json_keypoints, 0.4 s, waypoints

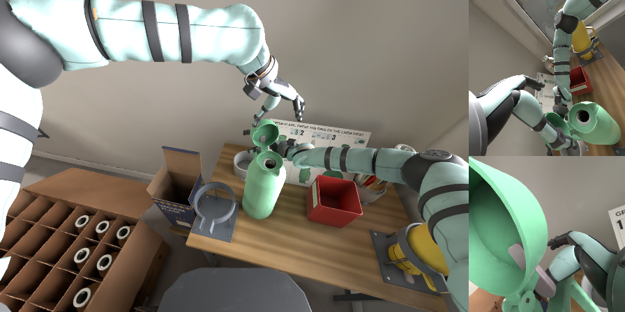R 565 -50 296, -10 99 -11, 100 10 0, 81, tips 12 -10 103, 18 89 104, 3 90 105. L 447 -106 476, 0 0 -100, -25 97 0, 81, tips 13 18 98, 17 -97 101, 4 -98 101. Base. Head 0 45. Camera 109 -1 734, 66 0 -75, 0 -100 0
{"right": {"points": [576.0, -168.3, 308.9, 514.4, -54.4, 296.2, 614.6, -44.7, 296.3], "thumb": [12.3, -10.4, 102.7], "index": [17.5, 88.9, 104.3], "middle": [3.3, 90.2, 105.4]}, "left": {"points": [446.7, -106.2, 595.8, 434.2, -57.7, 475.7, 459.2, -155.1, 475.9], "thumb": [12.8, 18.5, 98.5], "index": [17.3, -96.5, 100.9], "middle": [3.8, -97.9, 100.7]}, "base": [0.0, 0.0, 0.000], "head": [0.001, 0.786]}

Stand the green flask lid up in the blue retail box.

{"right": {"points": [583.4, -164.0, 306.5, 522.4, -49.9, 293.5, 622.1, -40.5, 293.8], "thumb": [13.6, -11.5, 102.6], "index": [17.5, 89.1, 104.6]}, "left": {"points": [445.9, -107.3, 581.2, 430.4, -59.5, 461.2, 460.9, -155.2, 461.2], "thumb": [12.8, 17.5, 99.5], "index": [17.7, -98.5, 99.0], "middle": [3.8, -97.8, 100.7]}, "base": [0.4, 0.4, 0.000]}
